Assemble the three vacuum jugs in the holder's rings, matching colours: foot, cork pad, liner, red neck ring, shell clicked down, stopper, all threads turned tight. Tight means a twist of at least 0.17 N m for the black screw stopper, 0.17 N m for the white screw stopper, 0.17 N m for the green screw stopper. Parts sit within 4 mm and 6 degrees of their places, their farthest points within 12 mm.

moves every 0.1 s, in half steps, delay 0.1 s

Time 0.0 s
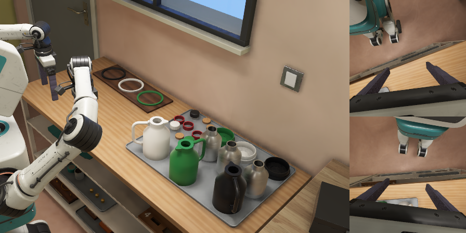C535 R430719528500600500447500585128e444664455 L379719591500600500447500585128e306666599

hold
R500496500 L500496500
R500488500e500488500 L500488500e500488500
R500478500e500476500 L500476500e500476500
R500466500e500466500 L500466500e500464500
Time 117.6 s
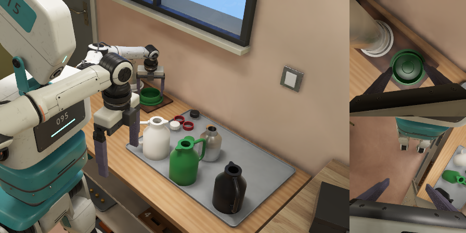C535 R470673440500600500548500588128e414617392 L480770675499598518600500503118e427686615

L500494500
L500480500e496498501
L501466496500502500500e489492501
L503452491500506500500e483484501
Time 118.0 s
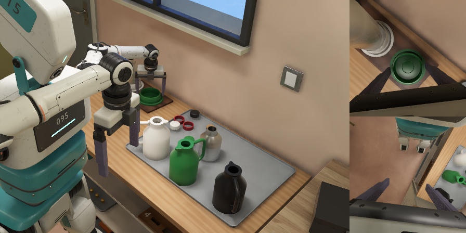C535 R470673440500600500548500588128e414617392 L480769675499598518600500503120e426685615

L511454474500512500500
L522470448500524500500
L537486428500536500492
L552496420499544502500
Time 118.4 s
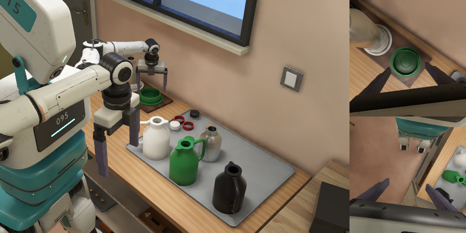C535 R470673440500600500548500588128e414617392 L482760671501598518600500496120e421682615

L567502419497548501500e508502501
L576504420498550499500e520508503
L579504423498552499500e532504505
L582502426498552499492e542500506
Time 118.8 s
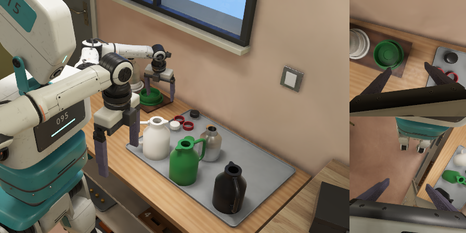C535 R470673440500600500548500588128e414617392 L496759652507598517591500459112e422681615

L587502430498552499500e553498505
L588504433500552500492e562498504
L591504438500550500500e567494502
L591504442498550499492e570492498
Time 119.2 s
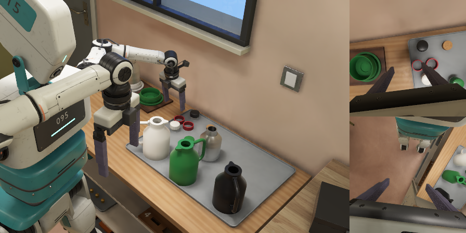C535 R470673440500600500548500588128e414616392 L514760636512598513568501427096e433681616

L594504445498550499500e580490493
L597504450500548500492e587488487
L599502455501548498500
L599504462501546498492
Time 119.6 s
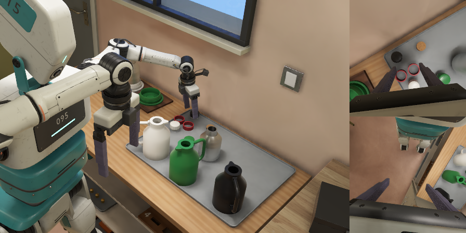C535 R470673440500600500548500588128e414617392 L532761625516599507541500409080e451679614

L589508473500540500500
L573512484500532500492
L549518491501520498500
L522526497501508498492
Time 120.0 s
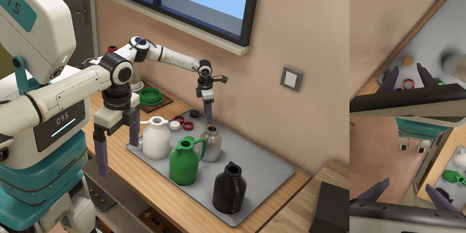C535 R470673440500600500548500588128e414617392 L554763616517599501507500400064e472673606

L506524500
hold
hold
hold
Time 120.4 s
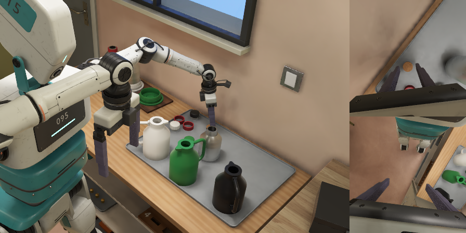C535 R470673440500600500548500588128e414617392 L557767616517598501503501400056e477672603

L499508502
L499520502
L497532501e511508491
Re500504500 L499538502498500499500e511514491
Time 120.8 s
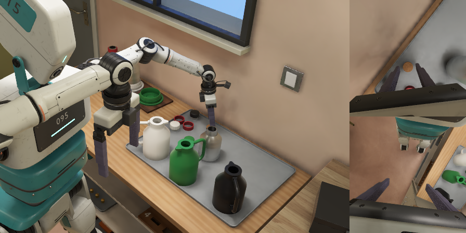C535 R470673440500600500548500588128e414617392 L556769616518598501503500400056e477672602

L499532502
L500522500
hold
L500502500
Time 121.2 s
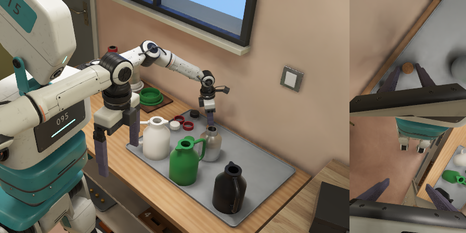C535 R470673440500600500548500588128e414617392 L556776616518598500503500400056e480674600

hold
L497500501500500500480
hold
L500500500
